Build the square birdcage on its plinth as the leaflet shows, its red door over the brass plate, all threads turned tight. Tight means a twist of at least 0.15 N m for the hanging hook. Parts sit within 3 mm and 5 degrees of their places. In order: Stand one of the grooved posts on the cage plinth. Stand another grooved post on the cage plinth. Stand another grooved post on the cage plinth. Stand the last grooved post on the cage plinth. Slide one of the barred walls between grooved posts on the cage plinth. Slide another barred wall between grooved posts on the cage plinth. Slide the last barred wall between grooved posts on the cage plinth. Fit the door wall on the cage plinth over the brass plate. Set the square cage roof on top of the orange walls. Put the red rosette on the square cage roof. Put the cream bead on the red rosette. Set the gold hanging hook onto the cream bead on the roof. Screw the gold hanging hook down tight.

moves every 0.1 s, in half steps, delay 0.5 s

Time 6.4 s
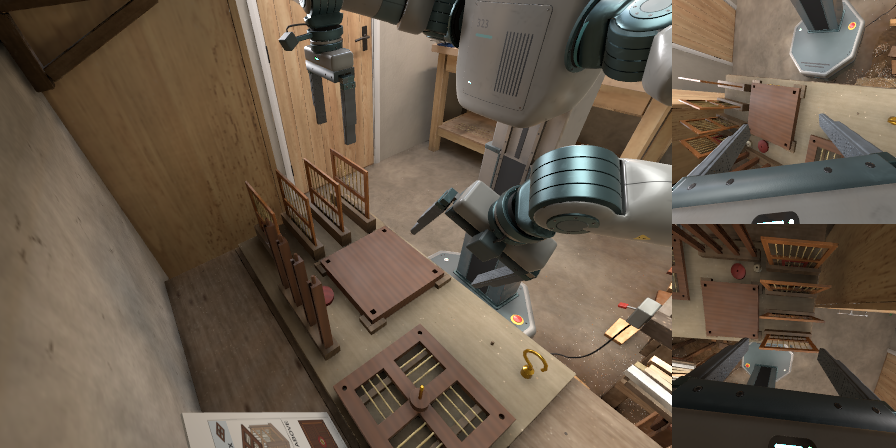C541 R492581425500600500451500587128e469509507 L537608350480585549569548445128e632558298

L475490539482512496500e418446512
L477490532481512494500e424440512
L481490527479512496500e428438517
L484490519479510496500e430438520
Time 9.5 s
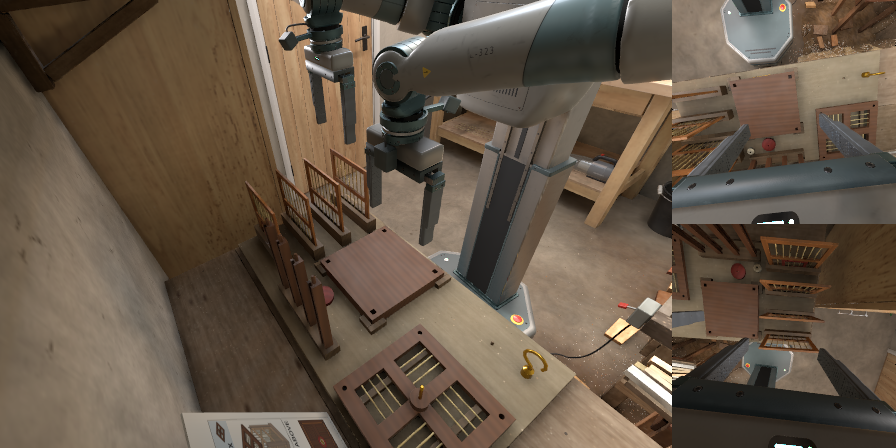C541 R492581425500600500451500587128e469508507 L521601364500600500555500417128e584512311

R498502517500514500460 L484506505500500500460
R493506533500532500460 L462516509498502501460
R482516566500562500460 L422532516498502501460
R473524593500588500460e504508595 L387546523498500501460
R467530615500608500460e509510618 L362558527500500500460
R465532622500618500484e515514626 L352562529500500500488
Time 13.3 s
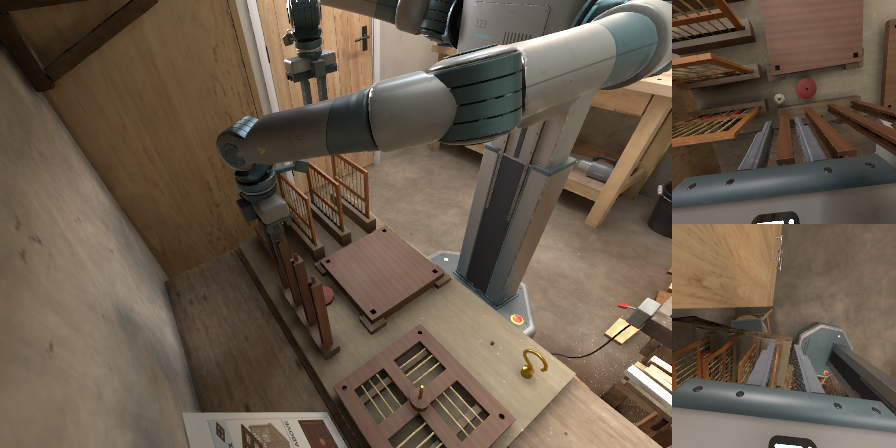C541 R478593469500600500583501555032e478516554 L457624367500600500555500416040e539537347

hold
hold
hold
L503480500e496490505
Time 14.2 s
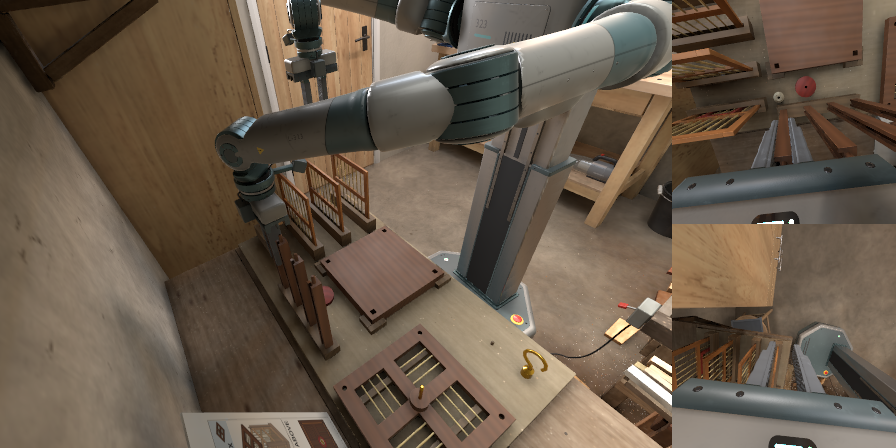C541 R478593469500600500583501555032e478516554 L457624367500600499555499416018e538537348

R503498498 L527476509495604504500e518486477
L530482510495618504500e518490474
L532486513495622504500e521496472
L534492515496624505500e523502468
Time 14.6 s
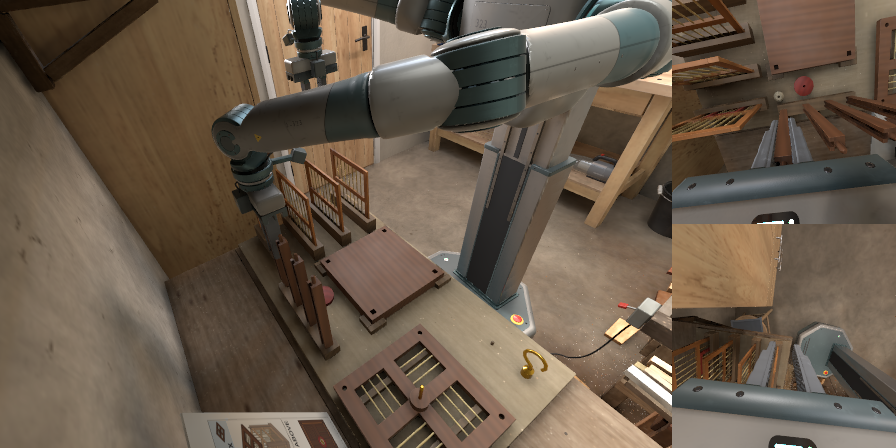C541 R478593469500600500583501555032e478516554 L457617367499600499551500414018e539533347

L532494516498626507500e525506466
L532494516499626506500e527506467
L533496517500626507500e527510467
L534496519502626506500
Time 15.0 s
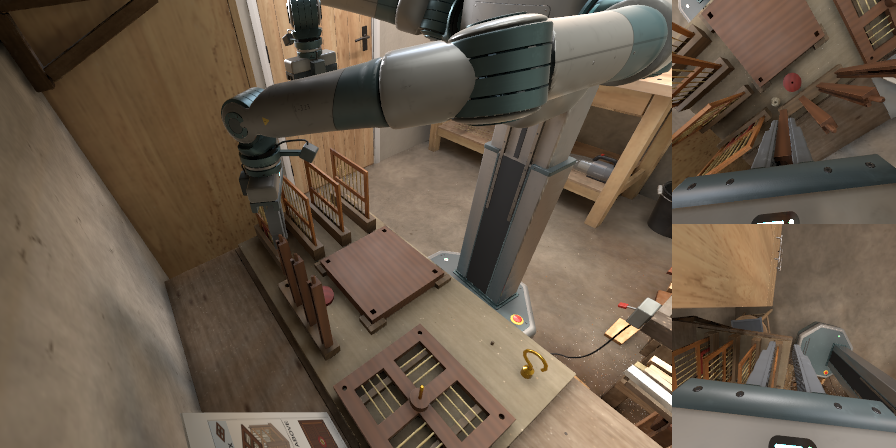C541 R478593469500600500583500555032e478516554 L461613368497600498500498400018e543529342

L534496519502626506500
L534496519504626505500
L536498518506626505500e517522480
L539498518508626504500
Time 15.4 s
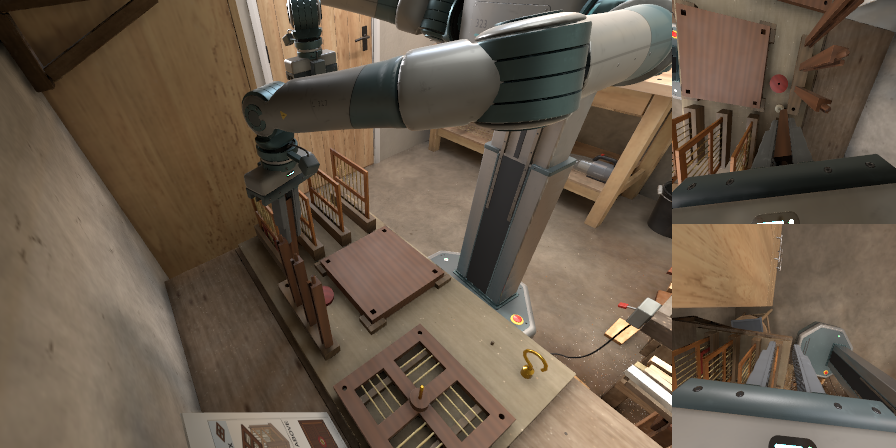C541 R478593469500600500583501555032e478516554 L466612371492600500433495426018e548529336

L539498518507622502500
L538500517506614501500
L531504514504596502500e497518502
L524510509504576502500
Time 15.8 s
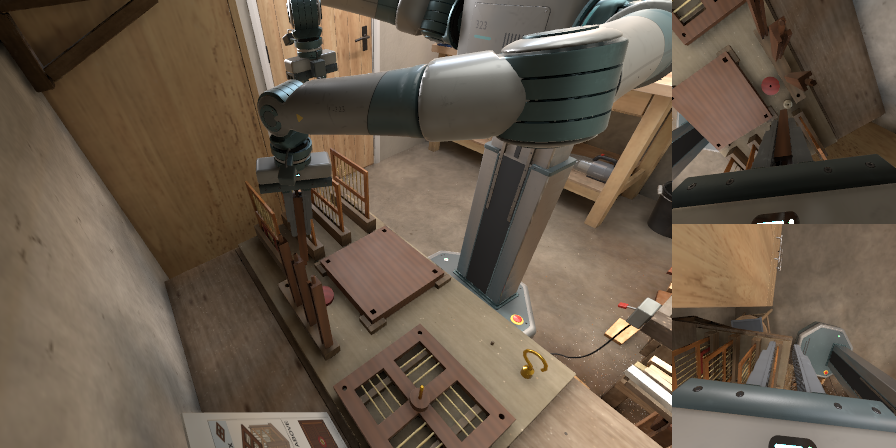C541 R478593469500600500583501555032e478516554 L472612375492599508400492500018e553533330

L516518505503548500500
L511522502
L506516501500508500500
L504508499
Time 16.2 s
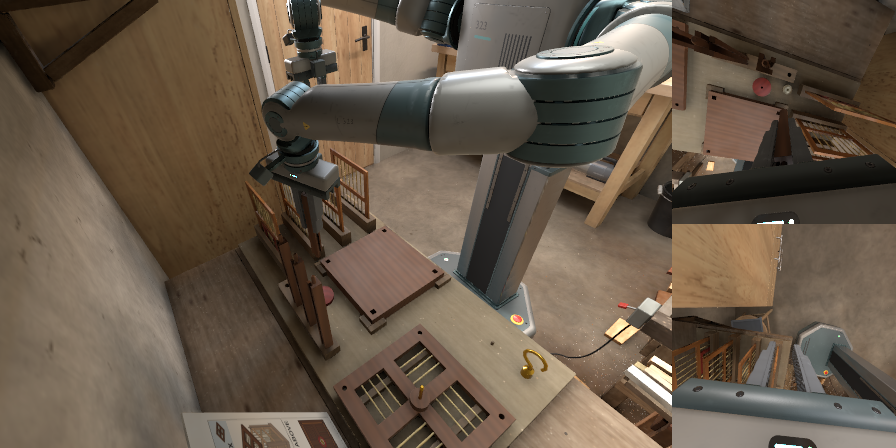C541 R478593469500600500583501555032e478517554 L477612377498599515419490558018e554535328

hold
hold
hold
L503506498500502500500
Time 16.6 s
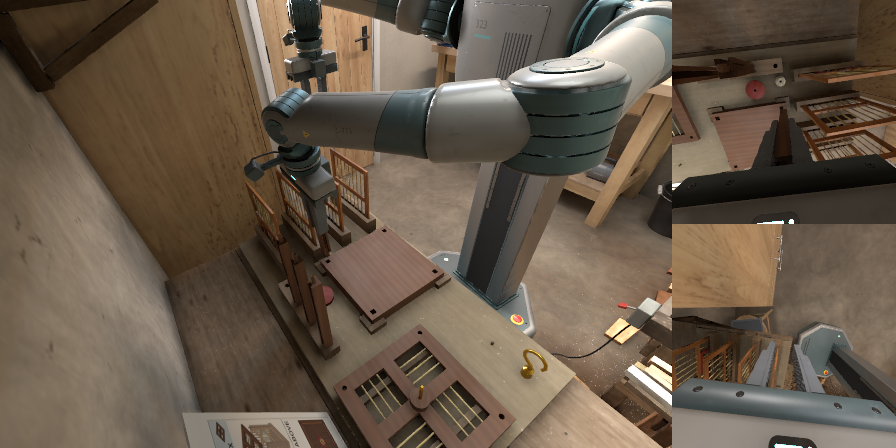C541 R478593469500600500583501555032e478516554 L480615379504599517444488582018e553539329

L502514496
L501514492
L500508490501500502500
L499504486
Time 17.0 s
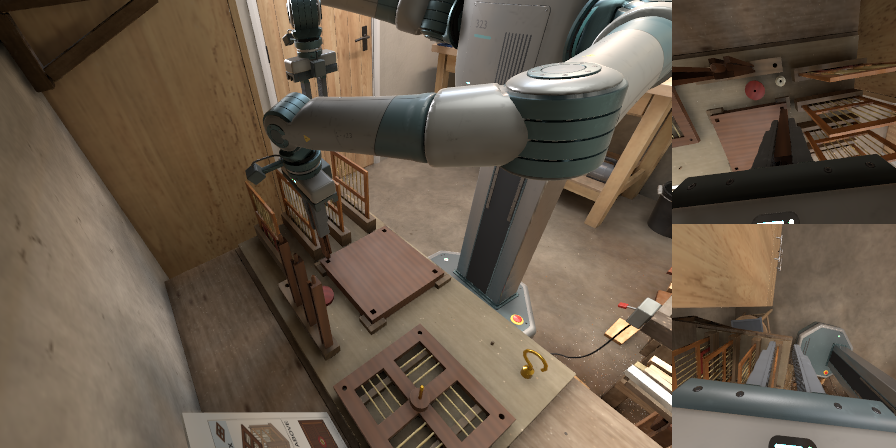C541 R478593469500600500583501555032e478516554 L480616379504599516445488582018e553539329

L501504484
L502506493494500502500
L504506505487500502500
L506506518478500504500
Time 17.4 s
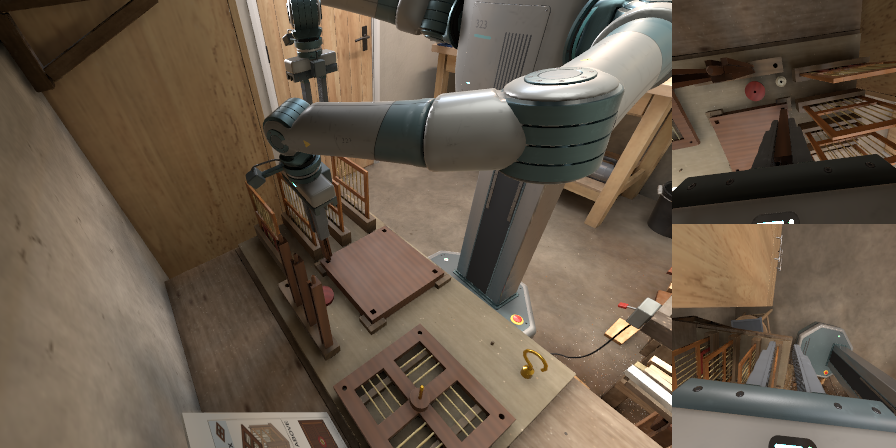C541 R478593469500600500583501555032e478516554 L480618378504598517445488583018e553540329

L508508524474500505500
L508510524476500505500
L506514518484500505500
L506514511
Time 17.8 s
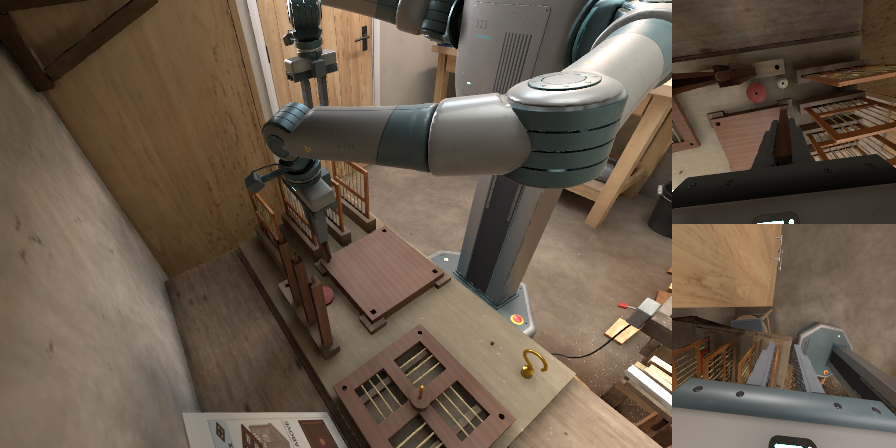C541 R478593469500600500583501555032e478516554 L480619377503599516445489583018e553541329

L505510504
L504506502
hold
hold
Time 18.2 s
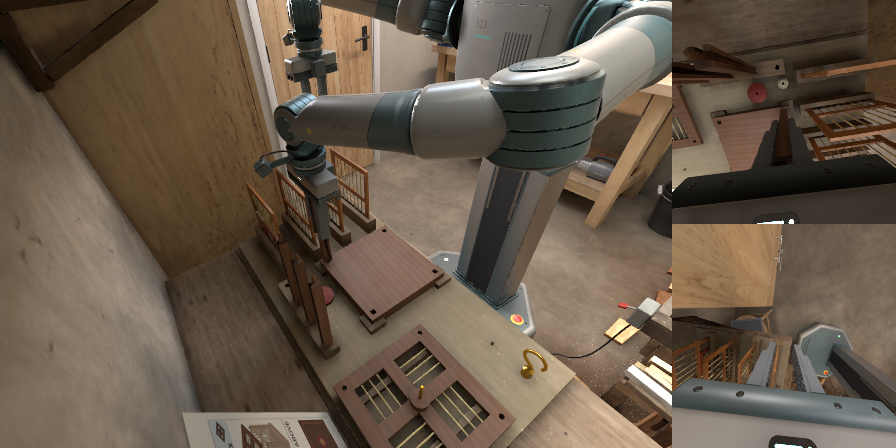C541 R478593469500600500583501555032e478516554 L481621381501600502446499584018e550538333

hold
L503498500
L503498500500500500522
hold
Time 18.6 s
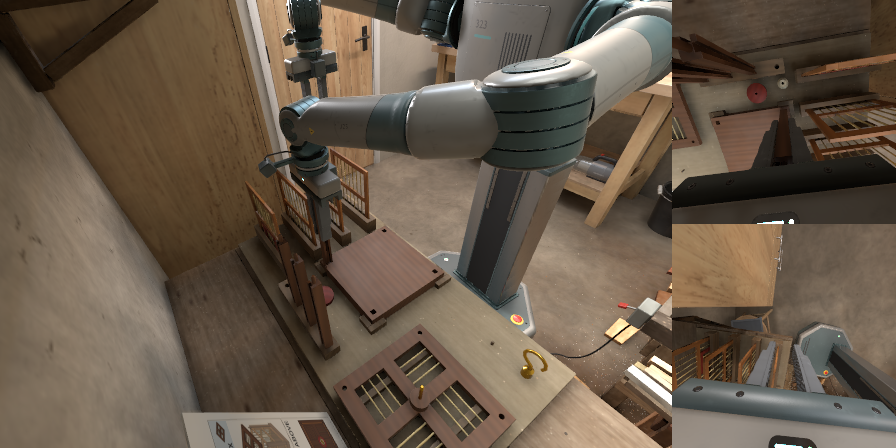C541 R478593469500600500583501555032e478516554 L481622381500600501446500584018e549538333

hold
hold
hold
hold
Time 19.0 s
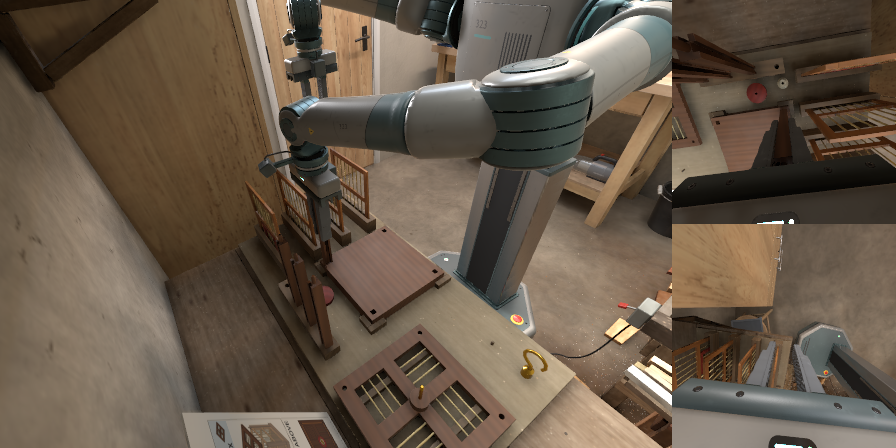C541 R478593469500600500583501555032e478516554 L481622382500600500446500584018e549538333

L487498490e495500506
L472498476e491498512
L461494455
L462494433
L474496412
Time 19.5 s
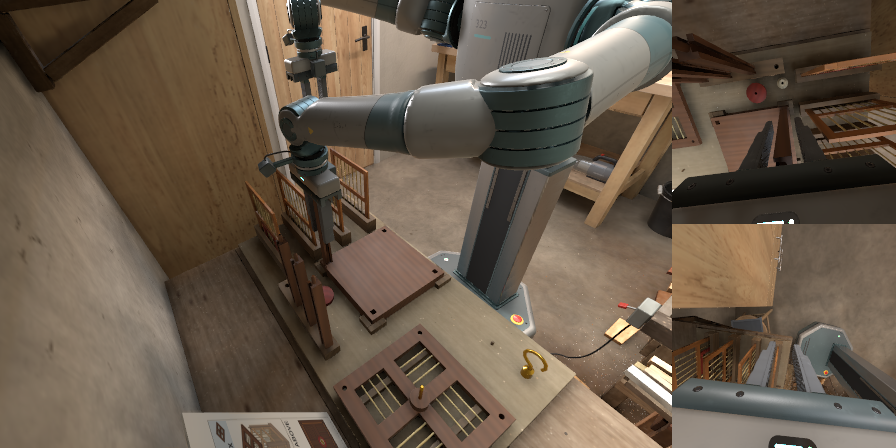C541 R478593469500600500583501555032e478516554 L481622382501600500446500584040e549538333

L490502400
L504508412500498503500
L507508437
L507506467
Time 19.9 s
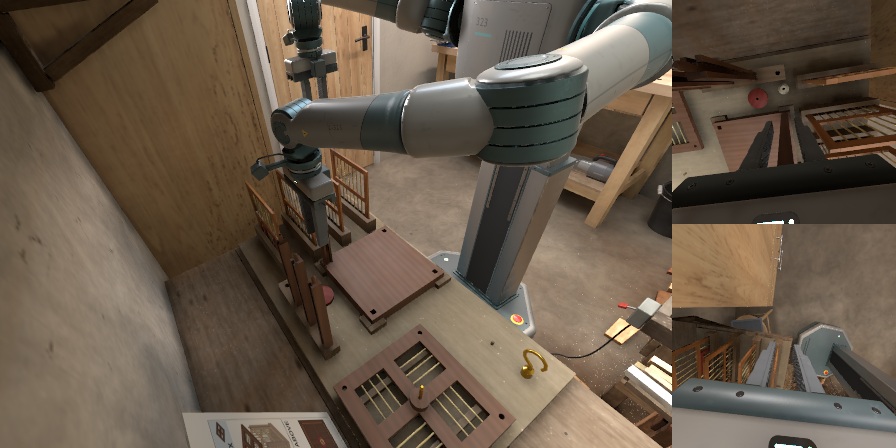C541 R478593469500600500583500555032e477516554 L476622377501600500446500584040e548538334

L503502488498500501500
hold
hold
hold
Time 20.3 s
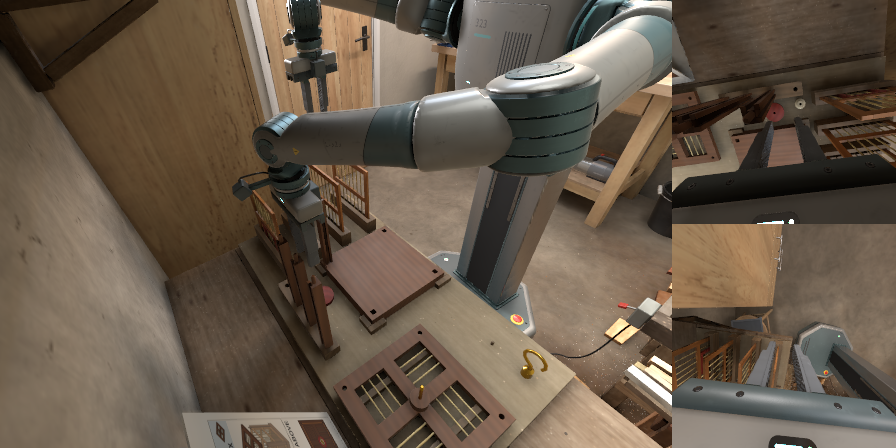C541 R478593469500600500583501555032e478516554 L474623362500600501445500584040e552540330

hold
L491498492
L480498483
L466498475
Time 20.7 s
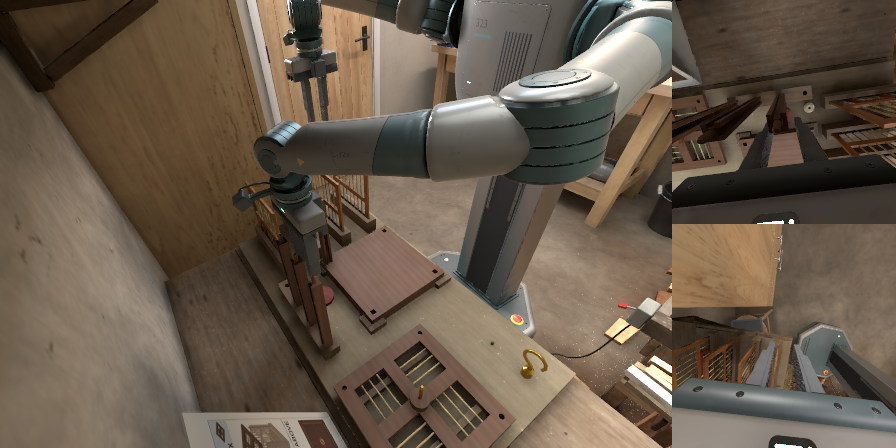C541 R478593469500600500583501555032e478516554 L474624359500600500445500584040e553540329

L461498472e469504531
L465498477
L476498481
hold
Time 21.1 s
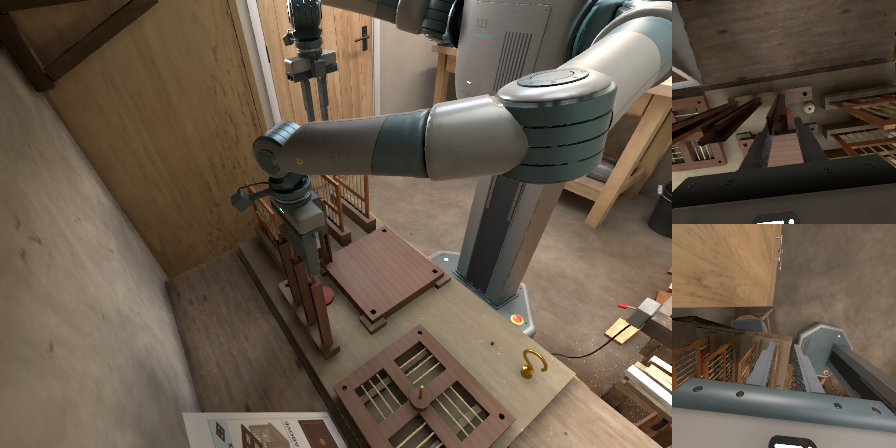C541 R478593469500600500583501555032e478516554 L473624359500600500445500584040e553540329

hold
hold
L502498499500500500460
hold
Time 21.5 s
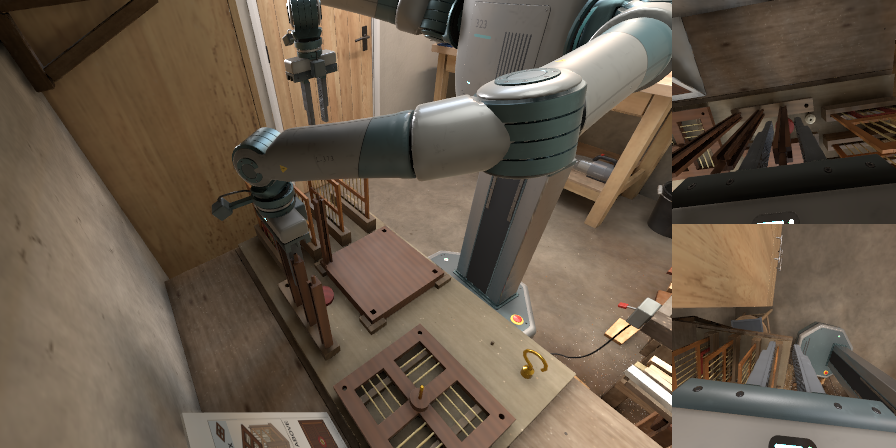C541 R478593469500600500583501555032e478516554 L467624354500600500445500584040e549541333

hold
hold
hold
hold
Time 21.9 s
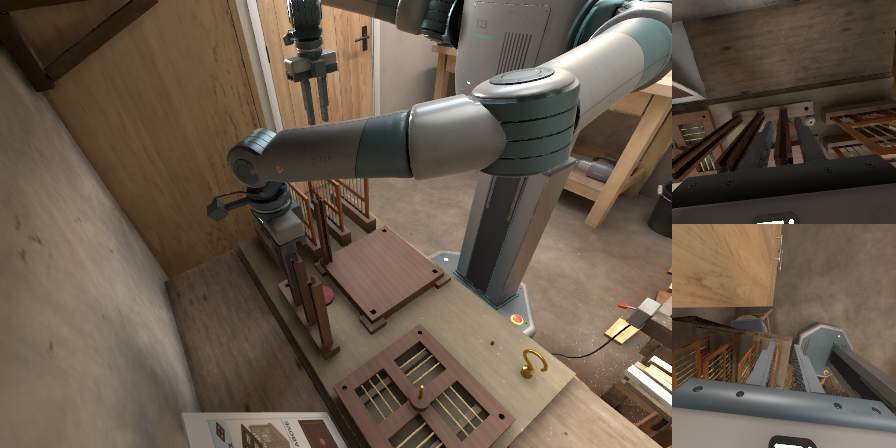C541 R478593469500600500583501555032e478516554 L465623354500600500445500584025e548541335

L504482499
L504466499
L510454503500494500500
L523454510499486498500
L553460530499464496500
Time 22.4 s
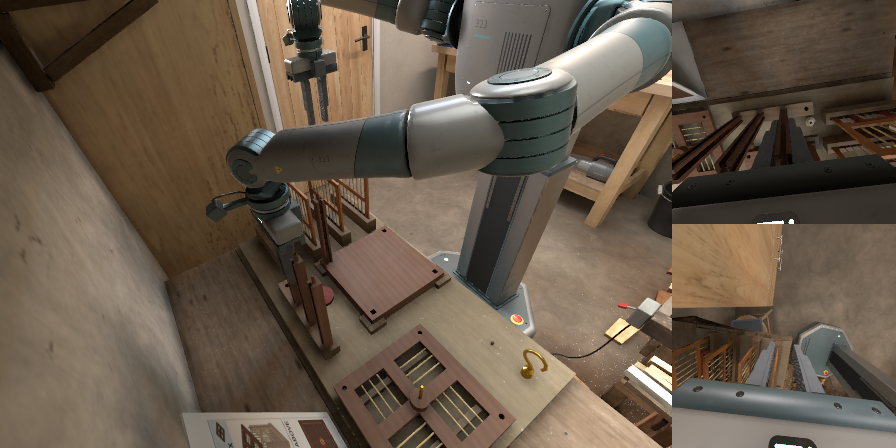C541 R478593469500600500583501555032e478516554 L465623354500600500445500584018e548541335

L586464550500442493500e533466467
L612470568501422492500e538468461
L626474580504410489500e543468460
L630482592506404488500e539476465
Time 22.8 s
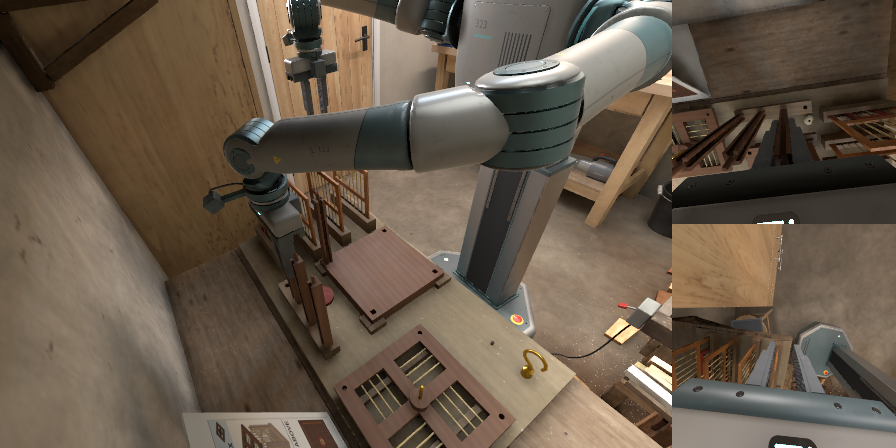C541 R478593469500600500583500555032e478516554 L466618354500600500443500582018e549538334

L629490601508400487500e534478472
L622494611509400488500
L615498619510400490500
L607500622511402492500
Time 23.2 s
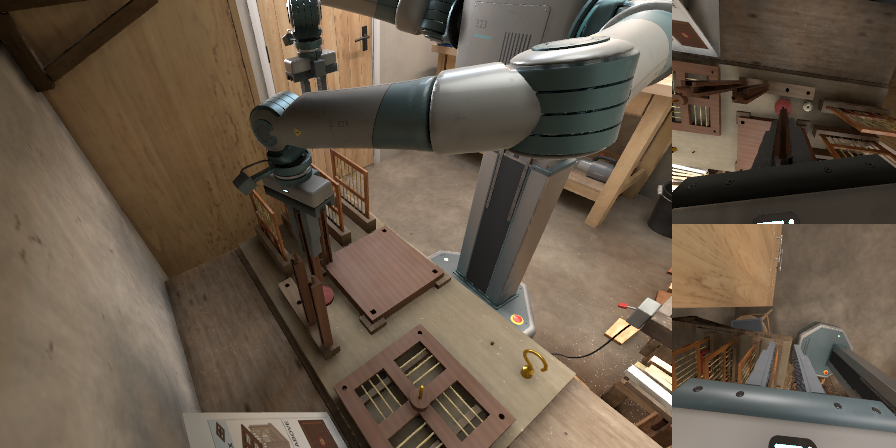C541 R478593469500600500583500555032e478516554 L479613363503600500419502559018e553533329

L596502618511408492500e505494496
L580506600510424493500
L562510579508440494500
L537518549506462498500
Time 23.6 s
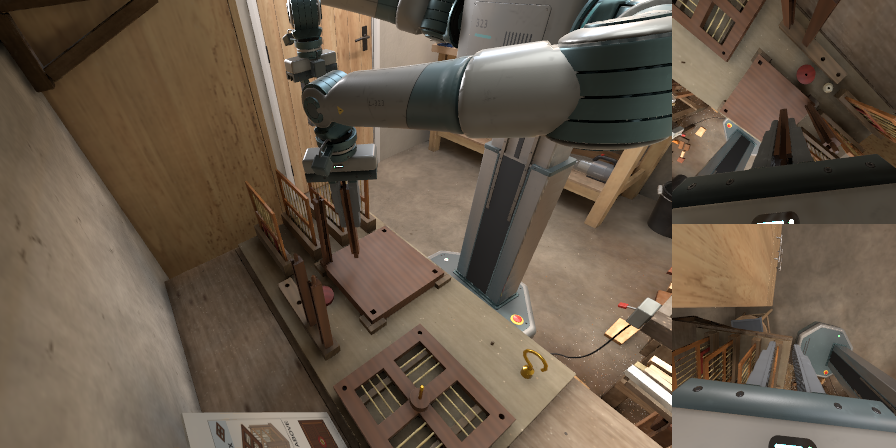C541 R478593469500600500583500555032e478516554 L502611382506600507400506498018e561528323

L521522524
L509518508
hold
hold
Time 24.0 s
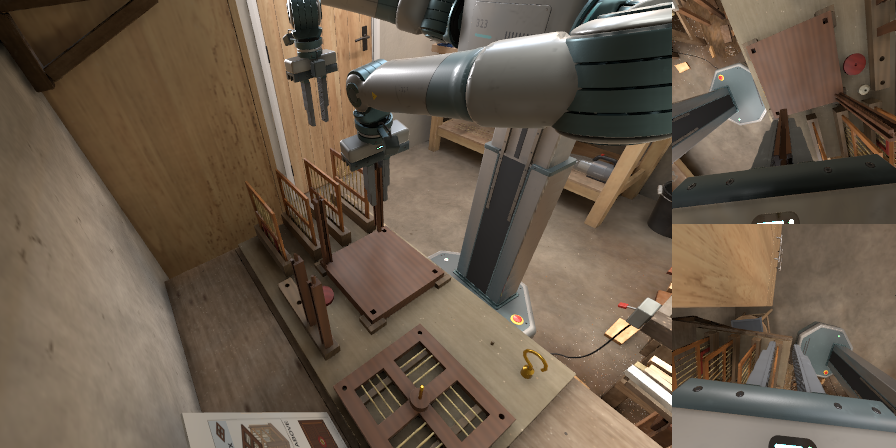C541 R479593469500600500583500555032e478516554 L515612398504599514410510457018e562527322

hold
L503506498
L502512496499500498500
L502514493
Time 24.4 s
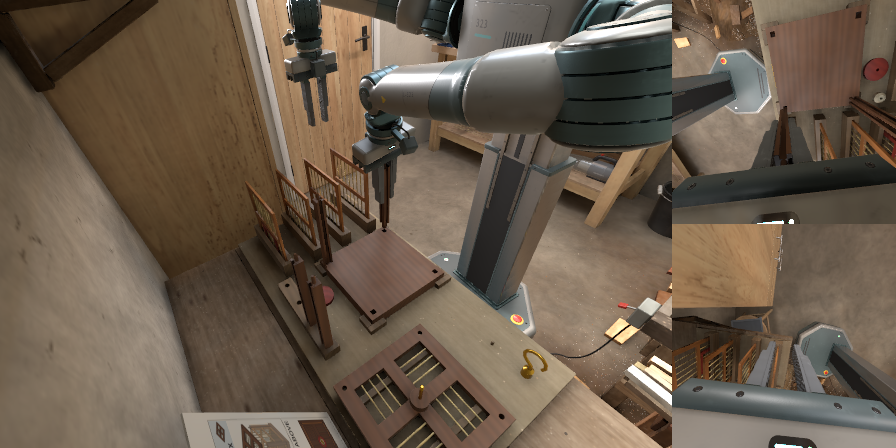C541 R478593469500600500583500555032e477516554 L518616403503599517416512446018e561529323

L501508492
L500504487
L499504486
L502504493494500502500
L505504504487500502500
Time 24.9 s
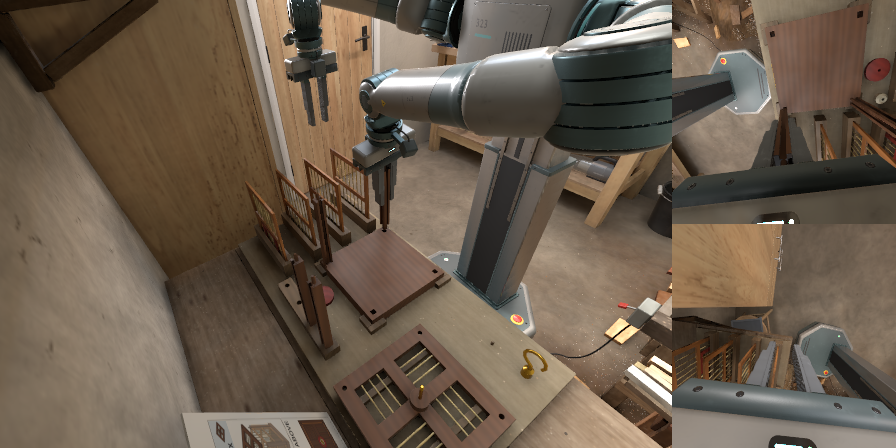C541 R478593469500600500583501555032e478516554 L518617403504599516417512446018e561530323

L506508515476500505500
L507510522472500506500
L507512522474500505500
L506514518481500504500
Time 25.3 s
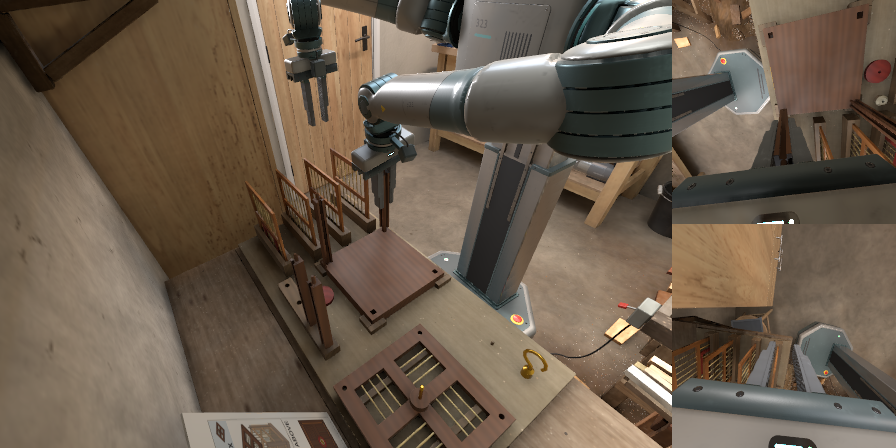C541 R478593469500600500583501555032e478516554 L518618401504598518417513446018e562531322

L506514511e473494531
L505512504496500501500
hold
hold
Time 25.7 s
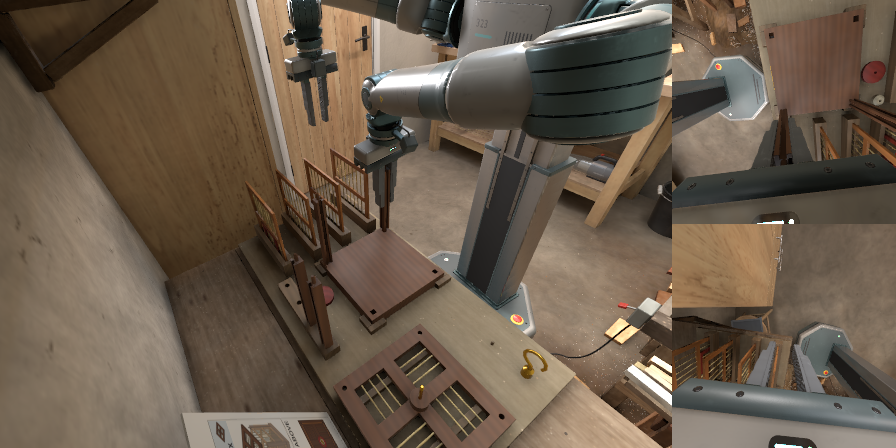C541 R478593469500600500583501555032e477516554 L519620405501600505416503445018e554528329

hold
hold
L503498500500500500522
hold
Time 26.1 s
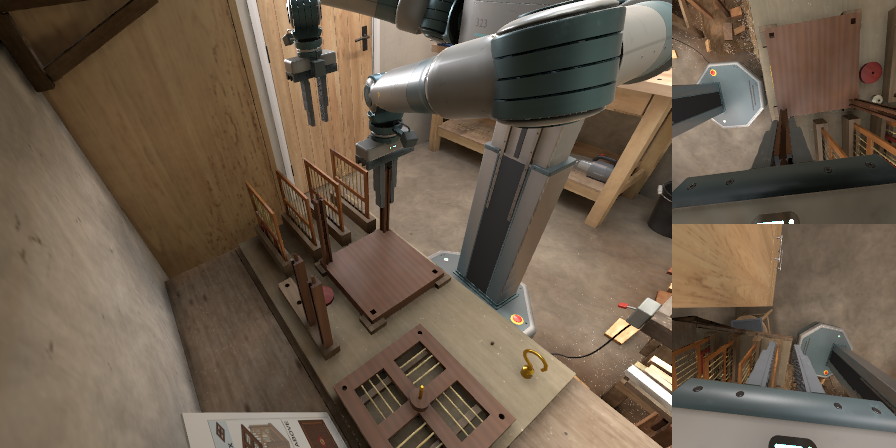C541 R478593469500600500583501555032e477516554 L519622406500600500416500445018e551527333

hold
hold
hold
hold
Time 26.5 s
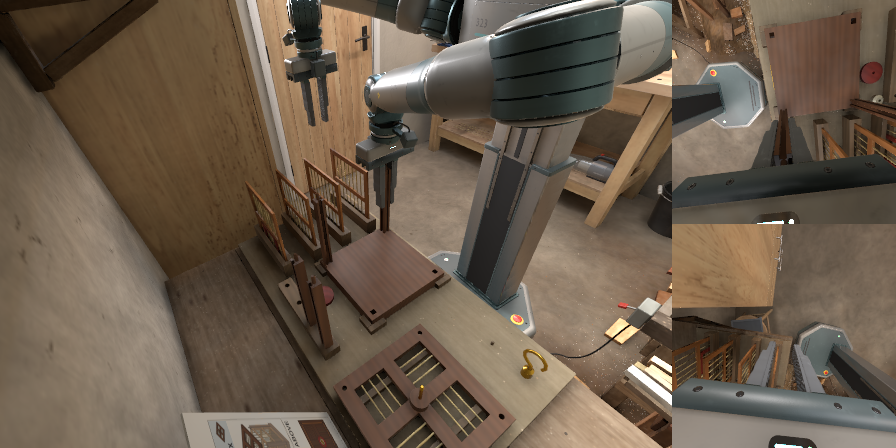C541 R478593469500600500583501555032e477516554 L519622406500600500416500445026e550527333

L512500483
L522498466500498500500
L524490439500490500500
L515482421501476502500
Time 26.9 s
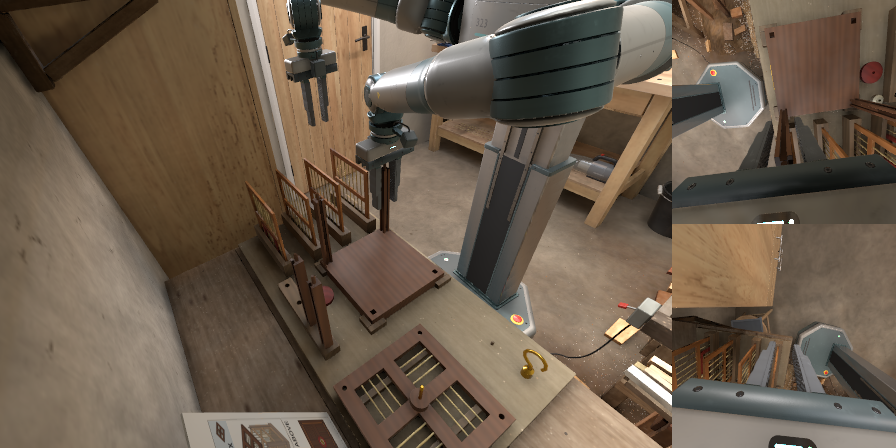C541 R478593469500600500583501555032e477516554 L519622406500600500416500445040e550527333

L490484397501452502500
L462492381500428500500
L440500365500410500500e559504453
L429504356500402500500e549506463
